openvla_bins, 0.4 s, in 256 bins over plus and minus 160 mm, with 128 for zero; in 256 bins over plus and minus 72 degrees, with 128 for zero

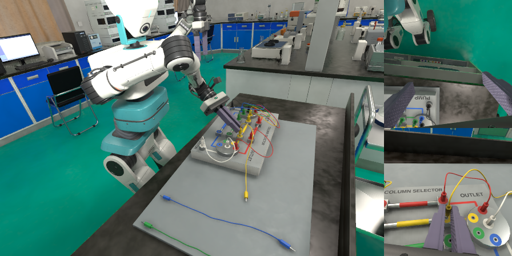R 188 1 841, 64 74 -20, -68 43 -59, 11. L 54 -390 1103, 8 85 52, 31 -52 80, 128. Base. Camera 558, -8 -85 -52

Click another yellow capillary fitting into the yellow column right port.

128 133 131 129 128 128 1 128 128 128 128 128 128 255 128 128 128
